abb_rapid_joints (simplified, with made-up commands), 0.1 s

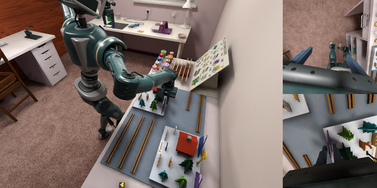R joints 70 120 -90 125 -92 70 160, 203 -499 961, 1 0 -100, -42 91 0, 19. L joints -18 129 42 119 131 -86 49, 338 243 1201, 0 0 -100, 0 -100 0, 110. Torso joints 449. Base. Camera -296 -812 1601, 49 51 -71, 73 -69 0
T_ROB_R: MoveAbsJ [70.5,120.3,-90.3,125.5,-91.9,70.0,160.4], v10, fine, tool0;
T_ROB_R: g_MoveTo 18.9;
T_ROB_L: MoveAbsJ [-18.4,129.4,42.4,119.3,130.9,-86.1,49.0], v10, fine, tool0;
T_ROB_L: g_MoveTo 110.0;
Set_torso [449.0];
Set_base [0.0,0.0,0.0];

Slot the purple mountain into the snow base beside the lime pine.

T_ROB_R: MoveAbsJ [72.6,122.2,-83.8,126.3,-87.5,77.6,159.3], v300, fine, tool0;
T_ROB_L: MoveAbsJ [-18.4,129.4,42.4,119.4,130.8,-86.0,49.0], v10, fine, tool0;
